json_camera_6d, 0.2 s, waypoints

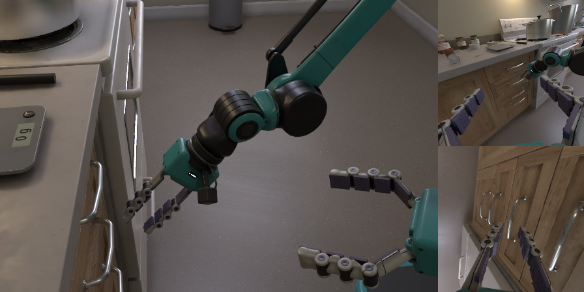R -136 126 846, -66 68 33, -74 -49 -46, 35. L 114 80 557, -87 -7 48, 42 -61 67, 116. Camera 1322, 0 -81 -58
{"right": {"position": [-0.136, 0.126, 0.846], "rotation": [0.156, 0.544, -0.824, -0.738, -0.490, -0.463], "gripper": 0.035}, "left": {"position": [0.114, 0.080, 0.557], "rotation": [-0.245, -0.792, -0.559, 0.422, -0.606, 0.674], "gripper": 0.116}}

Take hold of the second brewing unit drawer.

{"right": {"position": [-0.173, 0.162, 0.865], "rotation": [0.156, 0.542, -0.825, -0.738, -0.491, -0.462], "gripper": 0.035}, "left": {"position": [0.112, 0.081, 0.557], "rotation": [-0.245, -0.793, -0.558, 0.421, -0.605, 0.675], "gripper": 0.116}}
